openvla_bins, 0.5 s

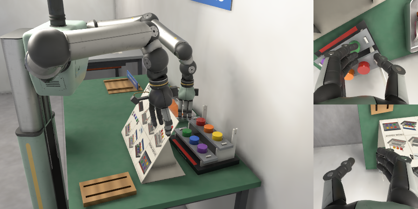R 25 71 987, 12 88 46, -29 -41 86, 55, tips 0 -37 145, 23 35 147, 0 36 147, -23 35 146. L 140 44 1421, 0 90 43, 20 -42 88, 39, tips 0 29 145, 23 -27 147, 0 -28 147, -23 -26 147. Base. Camera 1617, 1 -90 -43

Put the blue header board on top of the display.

128 128 128 128 128 128 113 128 128 128 128 128 128 128 128 128 128 128 128 101 93 208 127 166 146 65 128 127 128 128 129 128 128 129 128 128 130 128 128 128 128
